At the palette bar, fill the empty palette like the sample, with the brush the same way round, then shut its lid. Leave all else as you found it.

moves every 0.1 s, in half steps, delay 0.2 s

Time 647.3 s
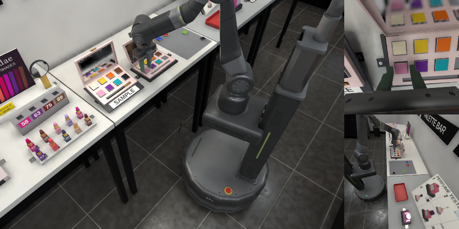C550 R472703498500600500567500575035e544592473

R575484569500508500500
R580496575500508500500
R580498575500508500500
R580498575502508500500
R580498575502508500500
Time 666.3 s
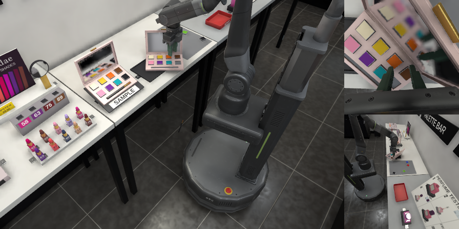C550 R503702524500600500555500583034e560588478

R514508484500532500500
R517506481500538500500
R517502481500538500500
R517500481500538500500
R515498481500538500500
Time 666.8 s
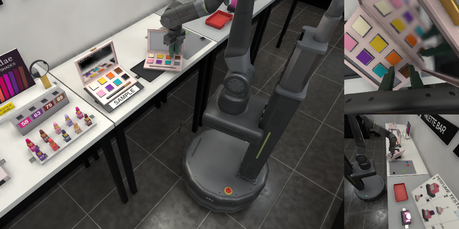C550 R507704521500600500575500567030e563587476

R515500481500538500500
R517500481500538500500
R517498481500538500500
R515500481500538500500
R515500481500538500500
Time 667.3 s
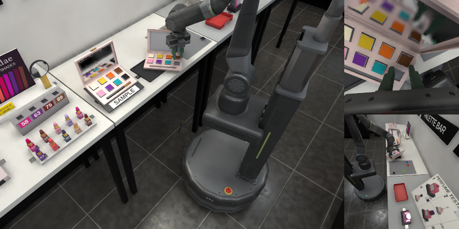C550 R511704516500600500593500536030e568586473

R518500483500538500500
R518506483500538500500
R514514484500536500500
R508522489500522500500
R503524495
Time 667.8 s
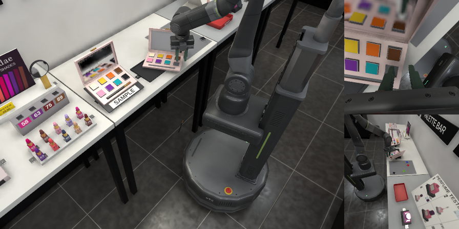C550 R515705511500600501600500502030e572586471

R502516500
R500506500498500500500
R500508500498500498479
R500508500500500498500
hold
